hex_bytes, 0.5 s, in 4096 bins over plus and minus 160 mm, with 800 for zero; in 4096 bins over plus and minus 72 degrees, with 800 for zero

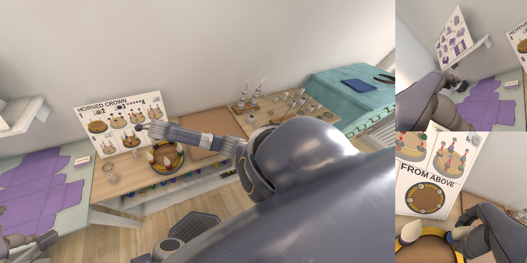R -149 586 424, -1 100 0, 11 0 99, 20, tips 14 28 124, 24 63 125, 6 62 124, -10 43 56, -22 42 50. L -484 433 22, -46 83 33, 67 56 -49, 96, tips 15 12 123, 21 -106 124, 4 -106 125, -13 -107 122, -28 -104 102. Base. Head -37 52. Camera 696, 0 78 62, 100 0 0

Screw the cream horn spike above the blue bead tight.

7FD7F78098037FD854B2D7D373582681087F81580187681C800800800800800800800800800800800800000800800800800800800800800800800800800800800800800800800800800
